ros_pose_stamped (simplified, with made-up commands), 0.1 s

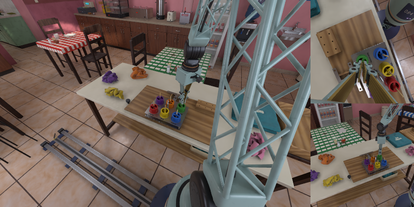R 538 -219 145, 0 0 -100, -18 98 0, 5. Base. Head -22 44. Camera 56 179 700, 66 -27 -70, -38 -93 0
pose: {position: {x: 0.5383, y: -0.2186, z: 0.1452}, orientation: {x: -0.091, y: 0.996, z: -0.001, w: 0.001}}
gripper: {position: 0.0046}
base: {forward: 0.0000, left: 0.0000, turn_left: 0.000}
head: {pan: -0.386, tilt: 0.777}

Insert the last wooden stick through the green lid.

pose: {position: {x: 0.5384, y: -0.2187, z: 0.1444}, orientation: {x: -0.091, y: 0.996, z: -0.001, w: 0.001}}
gripper: {position: 0.0206}
base: {forward: 0.0001, left: 0.0002, turn_left: 0.000}
head: {pan: -0.384, tilt: 0.777}
